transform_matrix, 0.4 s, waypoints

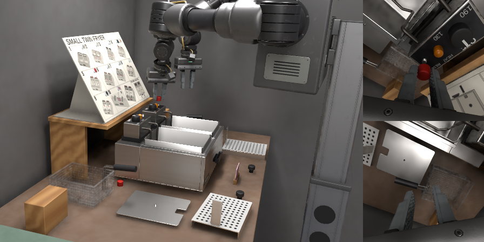R 514 -260 1052, 0 -1 -100, 69 72 -1, 29. L 580 -126 1020, 17 -22 -96, 78 62 0, 20. Base. Camera -103 1234 1378, 37 -88 -29, -91 -41 6
right matrix: -0.721 0.693 -0.002 0.514 0.693 0.721 -0.009 -0.260 -0.004 -0.008 -1.000 1.052; gripper: 0.029
left matrix: -0.600 0.782 0.171 0.580 0.751 0.624 -0.218 -0.126 -0.277 -0.002 -0.961 1.020; gripper: 0.020
base: 0.000 0.000 0.000

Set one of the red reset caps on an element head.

right matrix: -0.721 0.693 -0.002 0.514 0.693 0.721 -0.008 -0.261 -0.004 -0.008 -1.000 1.052
left matrix: -0.601 0.781 0.170 0.579 0.750 0.625 -0.217 -0.127 -0.276 -0.003 -0.961 1.002; gripper: 0.015
